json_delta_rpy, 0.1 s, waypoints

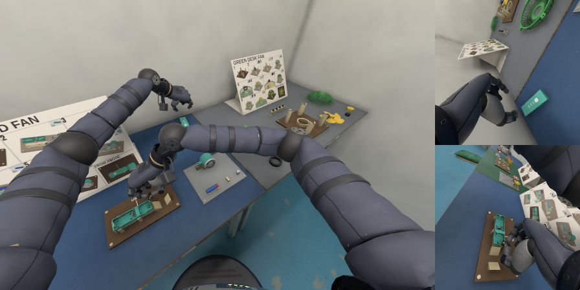R 340 195 72, -12 2 -99, -20 98 4, 2, tips 17 34 106, 18 58 108, 6 45 63, -10 42 57, -21 41 51. L 766 142 119, 43 16 -89, -35 94 0, 29, tips 15 -16 124, 15 -77 125, 6 -44 74, -10 -40 66, -22 -39 59. Base. Camera 131 -3 503, 70 -3 -72, -4 -100 0

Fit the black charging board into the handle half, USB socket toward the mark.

{"right": {"position": {"x": -15.5, "y": 27.3, "z": -3.7}, "rotation": {"roll": -0.1, "pitch": 0.0, "yaw": 13.5}, "grip": 0.00, "thumb": {"thumb_x": 0.5, "thumb_y": 2.1, "thumb_z": -1.4}, "index": {"index_x": 0.8, "index_y": -4.4, "index_z": -2.1}, "middle": {"middle_x": 0.0, "middle_y": -1.0, "middle_z": 0.6}, "ring": {"ring_x": -0.4, "ring_y": -0.4, "ring_z": 0.0}, "little": {"little_x": 0.7, "little_y": -0.7, "little_z": 0.8}}, "left": {"position": {"x": -0.3, "y": 0.0, "z": 0.0}, "rotation": {"roll": 0.0, "pitch": 0.0, "yaw": -0.5}, "thumb": {"thumb_x": 0.1, "thumb_y": 0.0, "thumb_z": 0.0}, "index": {"index_x": 0.1, "index_y": 0.7, "index_z": -0.1}, "middle": {"middle_x": 0.0, "middle_y": 0.0, "middle_z": 0.1}, "ring": {"ring_x": 0.0, "ring_y": 0.0, "ring_z": 0.1}, "little": {"little_x": 0.4, "little_y": -0.1, "little_z": -0.9}}, "base": {"forward": 0.0, "left": 0.0, "turn_left": -0.1}}
